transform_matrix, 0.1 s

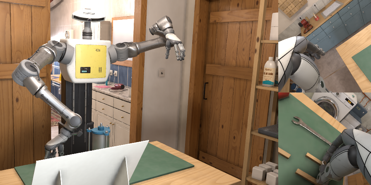R 494 -367 17, 0 0 -100, 0 -100 0, 0, tips 18 39 122, 19 63 124, 7 47 76, -11 43 68. L 521 340 553, 0 0 -100, -100 0 0, 104, tips 9 10 133, 25 -112 135, 7 -113 135, -11 -113 131. Base. Camera 1878 -829 626, -81 56 -16, 56 83 4
right matrix: 1.000 0.002 -0.001 0.494 0.002 -1.000 -0.003 -0.367 -0.001 0.003 -1.000 0.017; gripper: 0.000; thumb: 0.018 0.039 0.122; index: 0.019 0.063 0.124; middle: 0.007 0.047 0.076; ring: -0.011 0.043 0.068
left matrix: 0.000 -1.000 -0.002 0.521 -1.000 0.000 0.000 0.340 0.000 0.002 -1.000 0.553; gripper: 0.104; thumb: 0.009 0.010 0.133; index: 0.025 -0.112 0.135; middle: 0.007 -0.113 0.135; ring: -0.011 -0.113 0.131
base: 0.000 0.000 0.000

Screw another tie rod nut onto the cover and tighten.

right matrix: 1.000 0.002 -0.001 0.494 0.002 -1.000 -0.003 -0.366 -0.001 0.003 -1.000 0.027; thumb: 0.018 0.046 0.119; index: 0.020 0.056 0.121; middle: 0.007 0.047 0.073; ring: -0.011 0.043 0.066
left matrix: 0.000 -1.000 -0.002 0.521 -1.000 0.000 -0.001 0.340 0.001 0.002 -1.000 0.553
